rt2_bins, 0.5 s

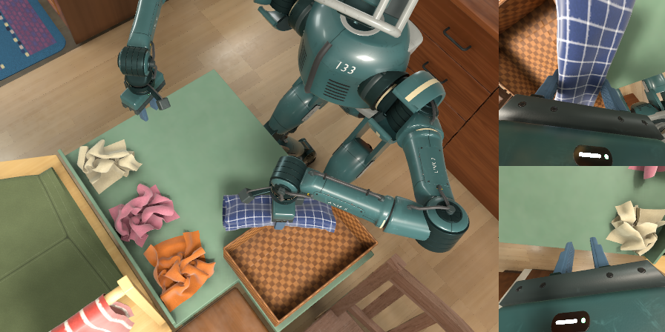R 508 -217 121, 0 0 -100, 94 33 0, 31. L 409 201 135, -1 0 -100, -63 -78 1, 71. Base. Camera 734 437 1212, -28 -31 -91, -79 61 4

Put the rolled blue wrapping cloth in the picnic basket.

0 128 128 128 128 128 128 183 126 160 127 128 127 177 103 128 128 128
